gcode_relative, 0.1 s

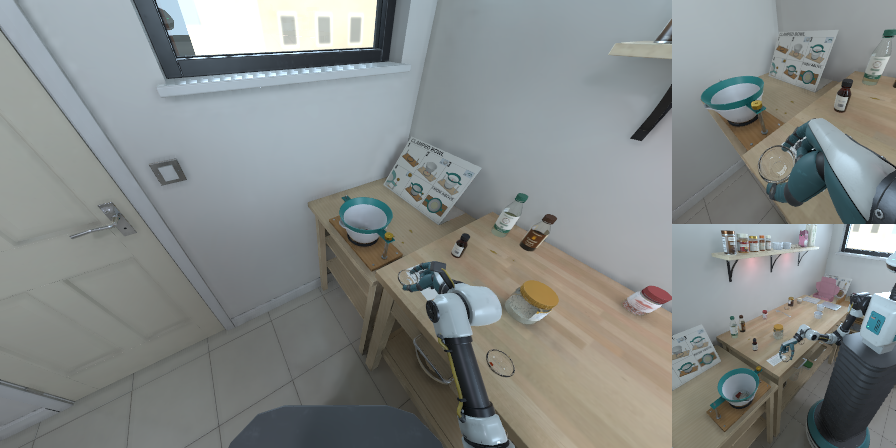R 475 -229 145, 34 56 -75, 85 -52 0, 34, tips 15 12 124, 15 78 125, 6 45 62, -10 43 56, -22 42 51. Base. Head 0 41. Camera 76 -4 719, 75 0 -66, 0 -100 0

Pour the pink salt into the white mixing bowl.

G91 G1 X-0.2 Y0.3 Z0.2 A0.0 B0.0 C0.0 S19.7
M100 (base) -9.9 -15.6 -1.3
